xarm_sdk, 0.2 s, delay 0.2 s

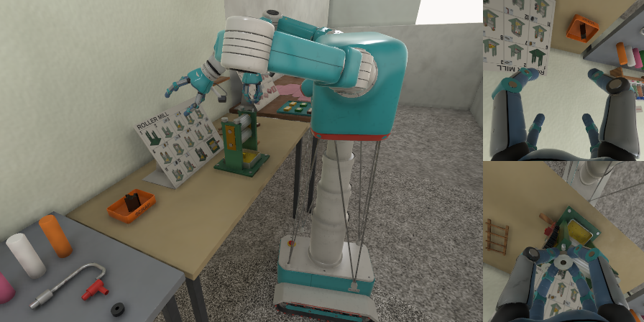R 374 -92 285, 1 0 -100, 41 91 1, 21, tips 0 -17 123, 17 0 123, 0 17 123, -18 0 122. L 546 237 382, 77 10 -63, -53 66 -54, 96, tips 0 55 123, 55 0 123, 0 -55 123, -55 0 123. Base. Camera 152 1015 619, 22 -84 -49, -97 -22 -6
right.set_servo_cartesian([373.6, -92.3, 284.5, 179.7, 0.5, 156.1])
right.set_gripper_position(142)
right.move_thumb(0.0, -17.3, 122.5)
right.move_index(17.0, 0.0, 122.8)
right.move_middle(0.0, 17.2, 122.6)
right.move_ring(-17.6, 0.0, 122.4)
left.set_servo_cartesian([545.6, 237.2, 381.5, -139.4, 33.8, -115.7])
left.set_gripper_position(649)
left.move_thumb(0.0, 54.7, 123.3)
left.move_index(55.1, 0.0, 123.0)
left.move_middle(0.0, -55.0, 123.5)
left.move_ring(-54.7, 0.0, 123.3)
base.move(0.0, 0.0, 0.0)

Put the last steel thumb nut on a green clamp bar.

right.set_servo_cartesian([374.5, -90.3, 276.7, 179.7, 0.5, 156.0])
right.set_gripper_position(42)
right.move_thumb(0.0, -8.4, 118.5)
right.move_index(4.4, -0.5, 117.0)
right.move_middle(0.0, 5.1, 117.2)
right.move_ring(-5.7, -1.0, 117.2)
left.set_servo_cartesian([545.6, 237.3, 381.5, -139.4, 33.8, -115.7])
left.set_gripper_position(651)
left.move_thumb(0.0, 55.4, 123.3)
left.move_index(55.4, 0.0, 123.1)
left.move_ring(-55.8, 0.0, 123.1)
